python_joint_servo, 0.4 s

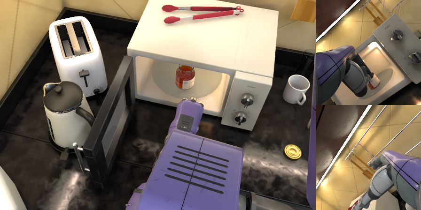R joints 56 42 -14 113 -105 34 -113, 571 -118 415, 20 98 -4, 97 -20 12, 96, tips 15 -12 123, 21 106 124, 4 106 125, -13 107 122. L joints 2 13 5 127 -3 -20 12, 468 247 129, 73 7 -68, -69 4 -73, 0, tips 21 -44 80, 18 -48 124, 6 -44 75, -10 -40 66. Torso joints 428. Camera -84 181 887, 57 18 -80, 32 -95 2
right.servo_j([0.975, 0.731, -0.244, 1.971, -1.834, 0.589, -1.965])
right.gripper.move(0.096)
right.move_thumb(0.015, -0.012, 0.123)
right.move_index(0.021, 0.106, 0.124)
right.move_middle(0.004, 0.106, 0.125)
right.move_ring(-0.013, 0.107, 0.122)
left.servo_j([0.036, 0.222, 0.088, 2.218, -0.056, -0.349, 0.216])
left.gripper.move(0.000)
left.move_thumb(0.021, -0.044, 0.080)
left.move_index(0.018, -0.048, 0.124)
left.move_middle(0.006, -0.044, 0.075)
left.move_ring(-0.010, -0.040, 0.066)
torso.move(0.428)

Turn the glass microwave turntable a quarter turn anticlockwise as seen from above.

finish()
